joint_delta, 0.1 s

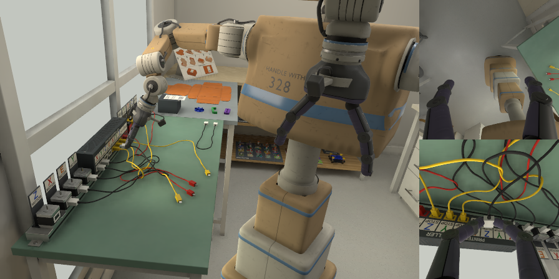R joints 96 95 -121 128 -60 -40 69, 268 -532 101, 33 -29 -90, 68 74 1, 14, tips 0 -16 146, 0 14 146. L joints 140 13 -119 97 -68 45 -100, 377 161 363, 0 0 -100, 0 -100 0, 126, tips 0 75 146, 0 -74 147. Torso joints 555. Base. Camera 850 303 583, -71 -57 -42, -64 77 5

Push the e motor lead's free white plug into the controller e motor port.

R449461455433584475549487t500526486i500463476 L500500499499500500499500
